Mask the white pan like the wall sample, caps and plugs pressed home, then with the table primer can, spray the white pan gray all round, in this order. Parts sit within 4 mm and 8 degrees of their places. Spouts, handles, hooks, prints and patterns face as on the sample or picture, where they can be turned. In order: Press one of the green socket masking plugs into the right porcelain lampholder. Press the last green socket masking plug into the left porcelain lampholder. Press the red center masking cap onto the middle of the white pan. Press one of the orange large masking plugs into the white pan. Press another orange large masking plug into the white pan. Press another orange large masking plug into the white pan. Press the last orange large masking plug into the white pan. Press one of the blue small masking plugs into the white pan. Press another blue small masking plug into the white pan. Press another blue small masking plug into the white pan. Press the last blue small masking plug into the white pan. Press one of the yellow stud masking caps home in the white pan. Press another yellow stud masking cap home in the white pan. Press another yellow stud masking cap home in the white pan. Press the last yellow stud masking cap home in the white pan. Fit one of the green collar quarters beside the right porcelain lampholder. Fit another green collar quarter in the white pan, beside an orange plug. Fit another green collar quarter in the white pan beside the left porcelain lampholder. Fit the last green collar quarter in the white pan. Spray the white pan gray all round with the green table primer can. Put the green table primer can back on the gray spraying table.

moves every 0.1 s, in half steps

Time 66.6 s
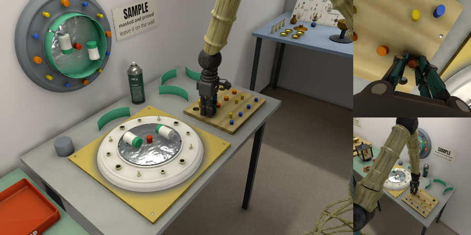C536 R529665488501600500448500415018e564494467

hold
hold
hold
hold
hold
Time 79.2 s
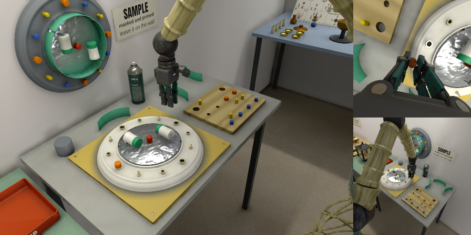C536 R487645478501600500448500415018e557492449

R402500456
R403500458
R402502456
R401504457
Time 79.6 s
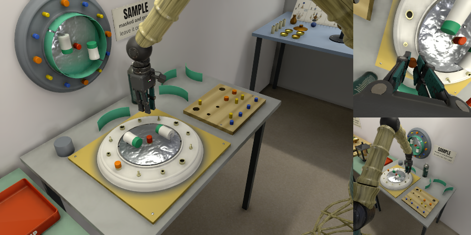C536 R466646469501600499448500415018e546501442

R403512458
R407518459
R421526464
R437528472500500502500
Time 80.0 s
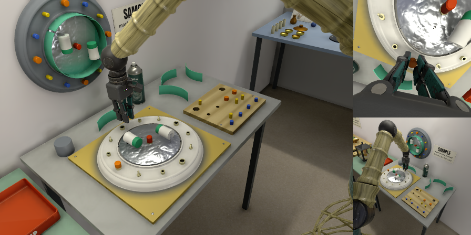C536 R447650460501600499448500415018e536513435

R466520486
hold
hold
hold
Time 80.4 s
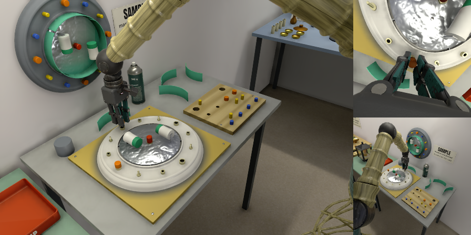C536 R444652459500600500448499415018e533517434

hold
hold
R498506500
R499512502
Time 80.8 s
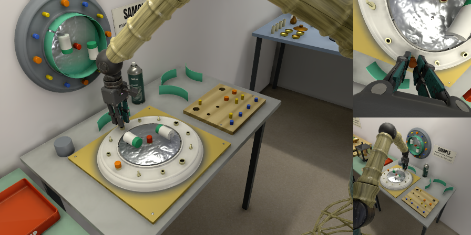C536 R444653459500600500448500415018e533518434

R499518502
R500520500
R502518500
R500516500
